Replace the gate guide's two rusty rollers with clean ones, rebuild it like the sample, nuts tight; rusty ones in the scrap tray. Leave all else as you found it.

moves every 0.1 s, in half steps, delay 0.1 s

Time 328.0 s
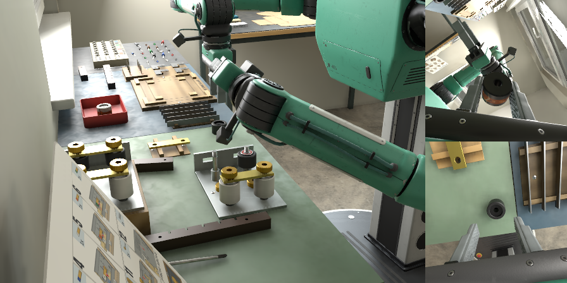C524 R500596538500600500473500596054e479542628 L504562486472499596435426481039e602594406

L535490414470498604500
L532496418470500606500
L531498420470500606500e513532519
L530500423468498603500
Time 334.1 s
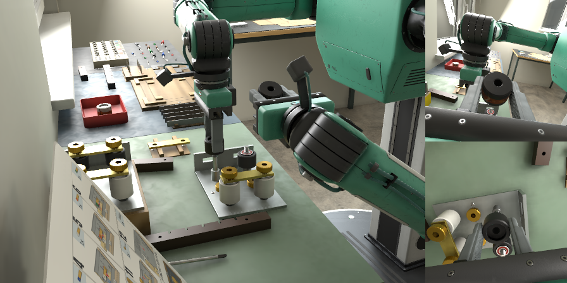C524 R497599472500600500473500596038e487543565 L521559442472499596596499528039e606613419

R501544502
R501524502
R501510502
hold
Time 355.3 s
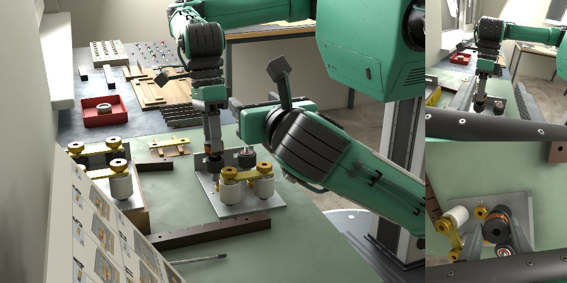C524 R497600473507596474474527593039e481553579 L514561438472506596596499528059e601608417

hold
hold
R501498504496500499500
R501498504494500498500e498500508
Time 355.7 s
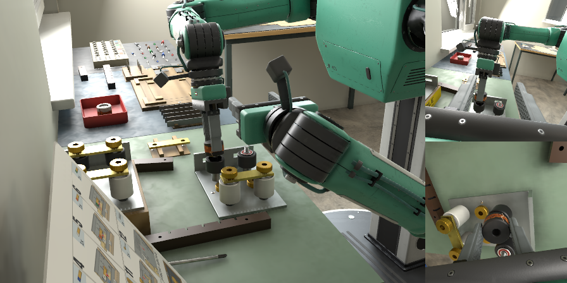C524 R497600473508596472474529592039e481553580 L514561438472506596596499528059e601608417

hold
R501498504498500499500
hold
hold
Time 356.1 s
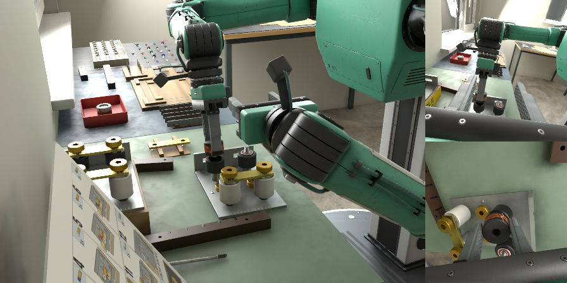C524 R497600473508595470474531591039e481553581 L514561438472506596596499528059e601608417

R501498504496500499500
R501498504492500498500
hold
hold
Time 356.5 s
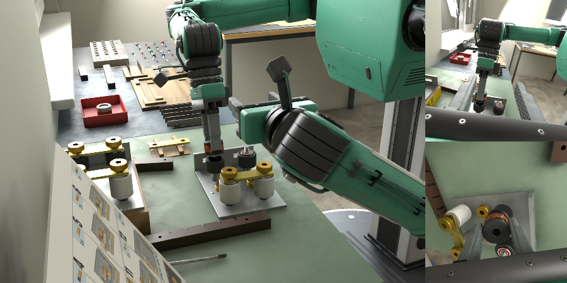C524 R497600473509594467474535590039e481554583 L514561438472506596596499528059e601608417

hold
R499496502
R499494502
R501490502
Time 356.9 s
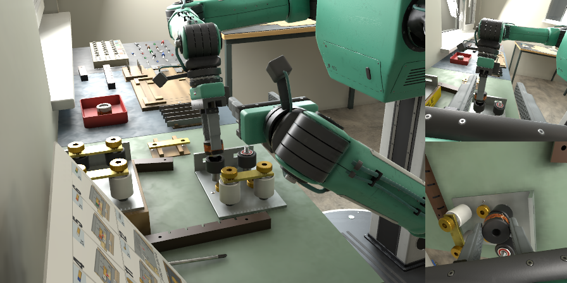C524 R497600473509594467474534590039e480554583 L514561438472506596596499528059e601608417

R501486502
R501482502
R501480502
R503480503
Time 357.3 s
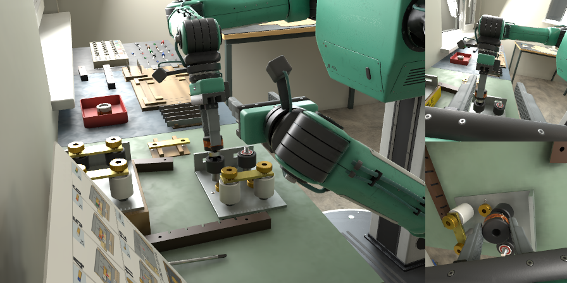C524 R497597473509594467474534590039e480553583 L514561438472506596596499528059e601608417

R501482502
R501488502
hold
hold
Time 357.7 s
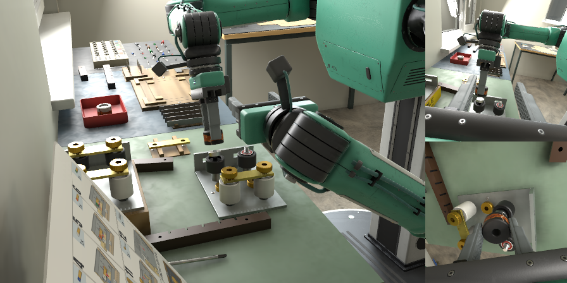C524 R497595473509594467474534590039e480551583 L514561438472506596596499528059e601608417

hold
R501486502
R496472507
R475456532502504501500
R454450561504510501500
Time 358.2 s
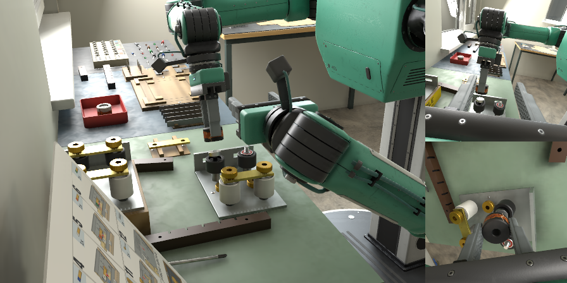C524 R497592474509594467474534590039e480550583 L514561438472506596596499528059e601608417

R434464586506516500500e486474573
R421486599510520501500
R418500603510522501500
R420504603510522501500
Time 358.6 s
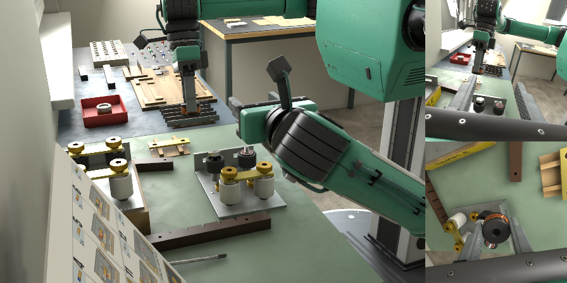C524 R483585491505595471485530594039e477545599 L514561438472506596596499528059e601608417

R420502605512522502500e499494577
R420502605512522502500e504490575
R420502603510522501500e506494569
R420504603511522499500e509496566
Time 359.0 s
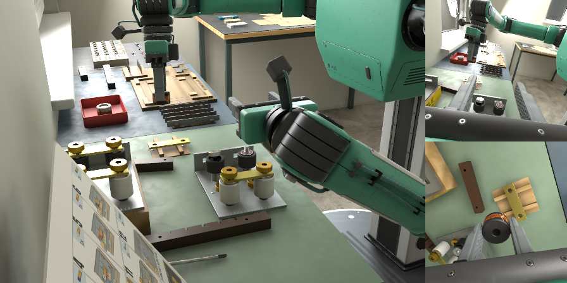C524 R465586513500598478501522598039e478544617 L514561438472506596596499528059e601608417

R420504603511524499500e510496557
R420502603511524499500e510496549
R420502603511522499500e512496550
R420502603511522499500e510500541
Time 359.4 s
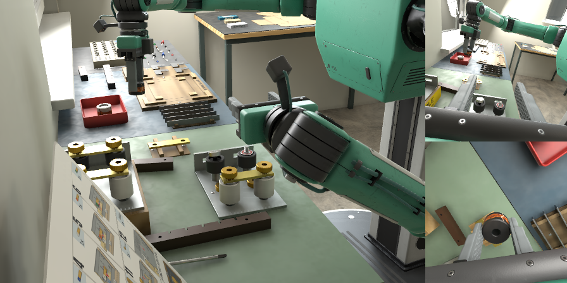C524 R448587536498599486518514597039e480543631 L514561438472506596596499528059e601608416

R422502604509522499500e509496532 Le496500501
R422508604509522497500e507498525
R422504604509522497500e505498518 Le494502500
R426506599509522497500e503500509
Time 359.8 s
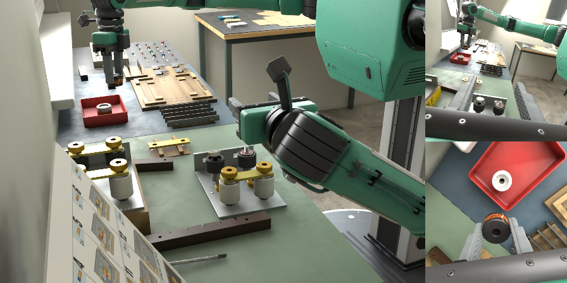C524 R430588559499600493535507594039e482542639 L514561438472506596596499528059e601608417

R437516583509518499500e501508502
R452522563506512500500e497506495
R477516535
R495504511
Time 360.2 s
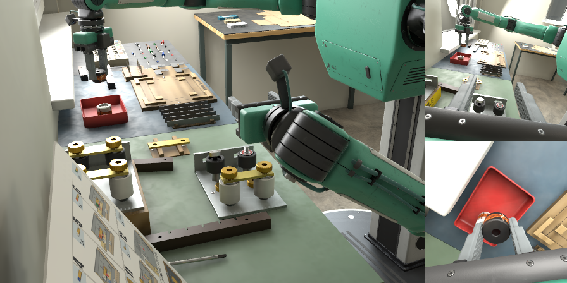C524 R416592577500600499547500588039e483543642 L514561438472506596596499528059e601608417

hold
hold
hold
hold
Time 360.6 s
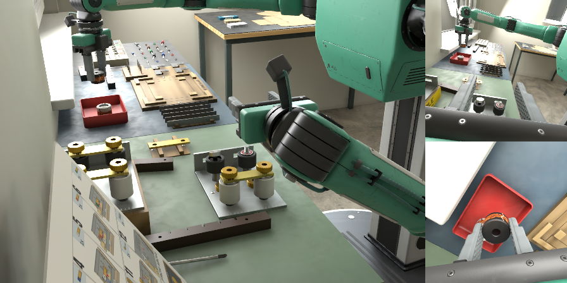C524 R415593578500600500547500588039e483543642 L514561438472506596596499528059e601608417

R502498499
R503496497
hold
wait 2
R500536500
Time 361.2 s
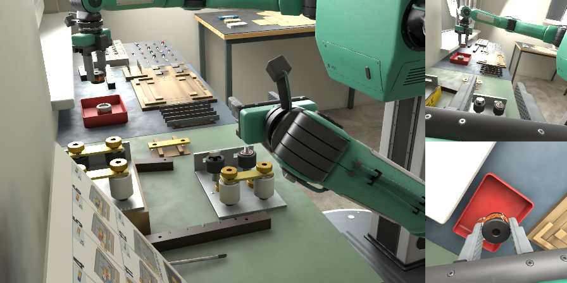C524 R415593578500600500547500588039e483543642 L514561438472506596596499528059e601608417

R500576500
R500598500
R502592501e500536494
R504566501
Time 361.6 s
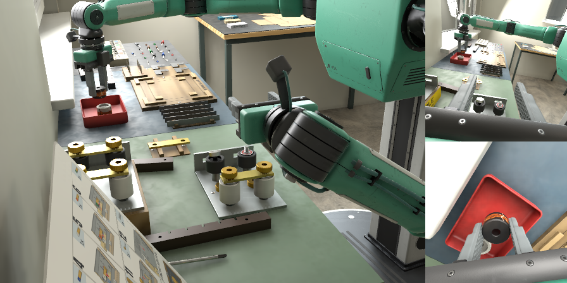C524 R415606578500600500547500588039e483549641 L514561438472506596596499528059e601608417

R502532501
R502510501
R501502502
hold
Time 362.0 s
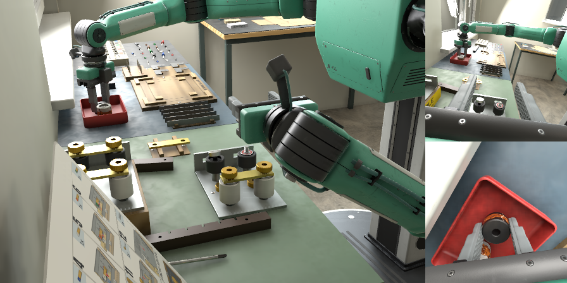C524 R415616578500600500547500588039e483553641 L514561438472506596596499528059e601608417

hold
R502498501
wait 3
R502498501500500500511
hold
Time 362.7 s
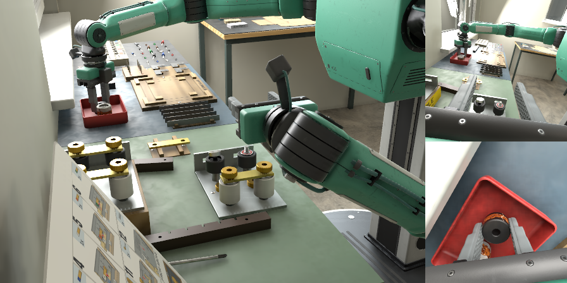C524 R415616578500600500547500588042e483553641 L514561438472506596596499528059e601608417

R501496502
R501464502
R502424499
R519410479500498500500
